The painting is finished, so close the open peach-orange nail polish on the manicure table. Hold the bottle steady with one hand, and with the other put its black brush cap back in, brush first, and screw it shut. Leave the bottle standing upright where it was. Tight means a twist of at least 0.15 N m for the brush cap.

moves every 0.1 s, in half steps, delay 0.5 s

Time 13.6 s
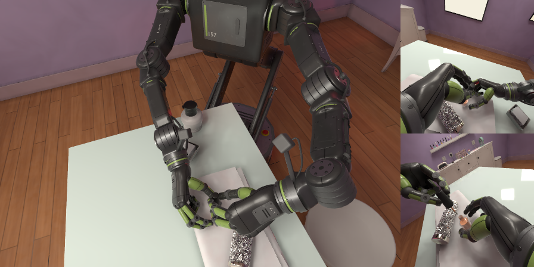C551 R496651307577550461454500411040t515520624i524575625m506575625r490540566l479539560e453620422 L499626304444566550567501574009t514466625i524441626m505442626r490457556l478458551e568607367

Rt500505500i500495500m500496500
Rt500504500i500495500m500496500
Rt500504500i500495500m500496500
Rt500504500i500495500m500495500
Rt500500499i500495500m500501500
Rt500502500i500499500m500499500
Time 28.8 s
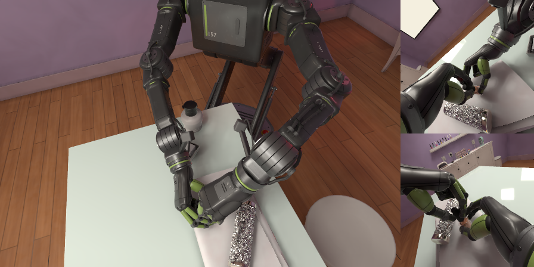C551 R496652307577550460454500411023t516527624i524564625m506566624r490543556l478542550e453620422 L498641306500600500598500520008t516465624i524443625m506441625r490457556l478458551e566606367

Lt501500500i499500500m499500500
L501498504499486498500t500502500i500498500m500498500
L501498504499460498500t500504500i500496500m500496500e552514500
Rt500526491 L501498504500438500500t500504500i500496500m500496500
L501496504500422500500t500502500i500497500
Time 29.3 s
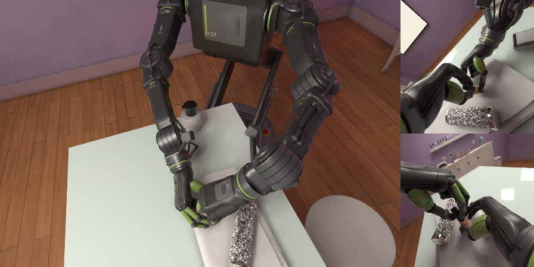C551 R496652307577550460454500411023t517527624i524564625m506566625r490543556l478542550e453620422 L498641306499600501600501506009t516466624i524443625m507441625r490457556l478458551e560604367

L499498504500414500500i500498500
L497498505498408501500
L497496505499406502500
L497496503501402502500
L496496501500396500500i500501500
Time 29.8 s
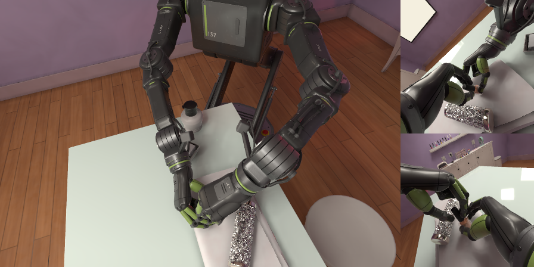C551 R496652307577550460454500411023t516527624i524564625m506567625r490543556l478542550e453620422 L498641306500600500592500538018t516470624i524438625m506436626r490457556l478458551e572607368

L496496501500394500500
L497498503500394500500i500499500r500501502l500501501e409482501
L497496503501394498500t499501500r500502506l501502505
L497494503501398498500t499497500i499504500m500504499r500503510l501502509
L497498505500412500500t499496500m500506499
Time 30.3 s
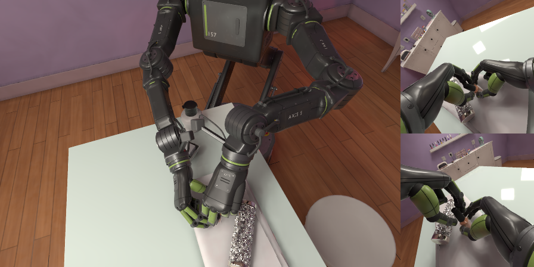C551 R496652307577550460454500411023t515527624i524564625m506567625r490543556l478542550e453620422 L498641306499600500529500596019t516470624i524437625m506435626r490457556l478458551e570605367

L499498504500432500500i500506500
L501498504501458498500t500496500i500505500m500504500l500500501
L500498506501484498500t500499500i500501500m501500500
Lt502492497i499504498m500503498r500500499l500500498
L501498504500500500500t502484495i498507497m500506497r500500497
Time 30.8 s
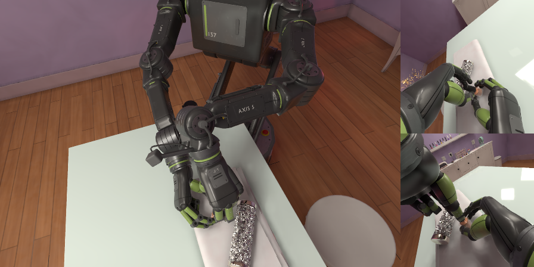C551 R496652307577550461454500411023t515527624i524564625m506567625r490543556l478542550e453620422 L497641306499600500433499574014t515468624i524440626m506439625r490460565l479461559e543601371

Lt503481493i498509496m499509496l501500497
Lr500500497
Li498510496m499509496r500500497l501499497
hold
Lr500500497l500500498
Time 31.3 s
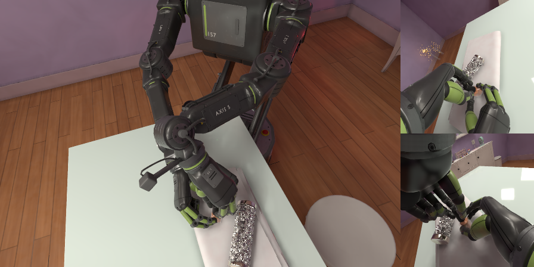C551 R496652307577550461454500411023t515527624i524564625m506567625r490543556l478542550e453620422 L497641306499600500420499561010t515466624i524442625m506441625r490460565l478461558e534600374

L501498504500514500500i498510497r500499497l500500498
L499498504500538500500
L501498504500566500500r500499497l500499498
L501498504500588500500e611514473
L501498504501582502500
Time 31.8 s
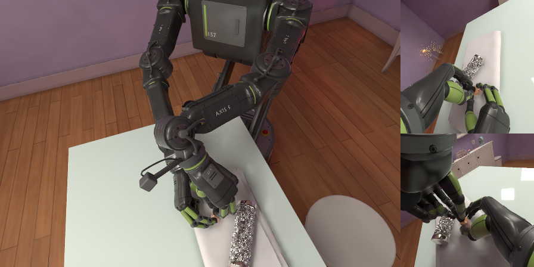C551 R496652307577550461454500411023t515527624i524564625m506567625r490543556l478542550e453620422 L497641306499600500420499561008t515465624i524442625m506441625r490460561l479460555e534600374

L501496504501560502500t501483494i498511496r500499499l500499499
L499496504500542500500
L499498502500536500500
L499498502501536502500t500483494r499499499l500500499
L501498502501536502500
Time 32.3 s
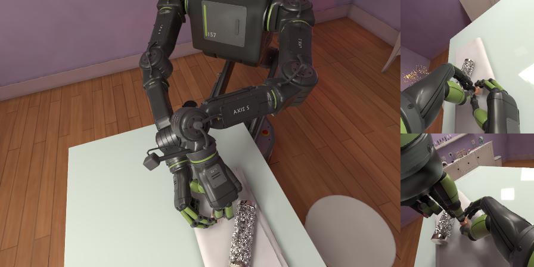C551 R496652307577550461454500411023t515527624i524564625m506567625r490543556l478542550e453620422 L497641306500600500462500593008t516465624i524442626m506442624r490459557l478459552e557603368

L501498504500550500500e540500501
L501498504500578500500
Rt503527490 L503498503500596500500
L502498501500594500500e528502503
L501498502500590500500
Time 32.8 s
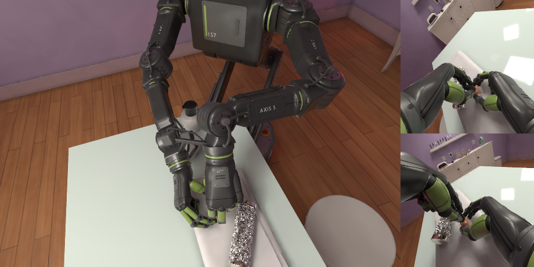C551 R496652307577550460454500411023t515527624i524564625m506567625r490543556l478542550e453620422 L497641306499600500501500600008t516465624i524442626m505442624r490458556l478458551e566605367

L501498502501586502500
L501498502502586501500
L501498502500578500500
L499498502500568500500t499484494i498510496m500507497
L501498502500546500500t500492498i499505499m500504499
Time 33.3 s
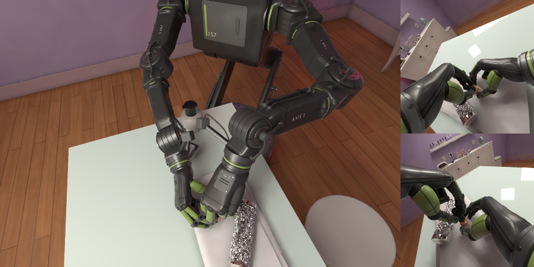C551 R497652307577550461454500411023t516527624i524564625m506567625r490543556l478542550e453620422 L498641306500600500575500566008t516465624i524442626m505442624r489457556l478458551e575605368

L501498504500520500500t500501500i500499500m500499500
L501498504499490498500t501502500i500498500m500498500
L501498504499460498500t500504500i500496500m500496500
L501498504500438500500m500496500
L501498504500424500500i500497500e563500503
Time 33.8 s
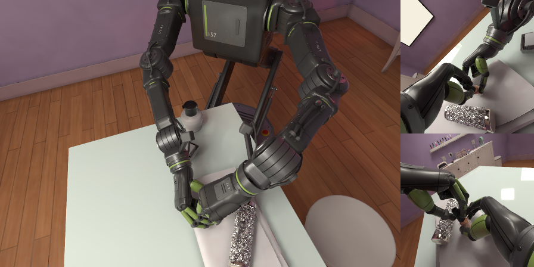C551 R496652307577550460454500411023t516527624i524564625m506567625r490543556l478542550e453620422 L497641306499600501600501510008t515465624i523442626m505442624r489457556l478458551e561604367

L497498505500416500500
L497496505500414500500m500501500e522500504
L497496503498412501500m500501500
L497498503500406500500i500498500r500501502l500501501
L497496503500398500500
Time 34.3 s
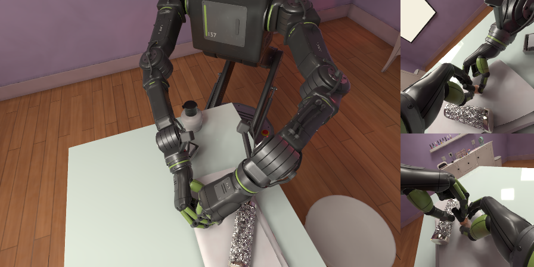C551 R496652307577550460454500411023t516527624i524564625m506567625r490543556l478542550e453620422 L498641306500600501589500545018t516470624i524437626m505437625r489457556l478458551e573606367

L496494501500394500500m500499500l501502502e431484497
Rt501526490 L496496501500392500500t500501500m501498500r500501506l501501505
L497496503499394498500i500501499
L497496503499396498500t499500500i500503499m501500500r500501507l501501506
L499496502499408498500t500496501i500506500m500504501
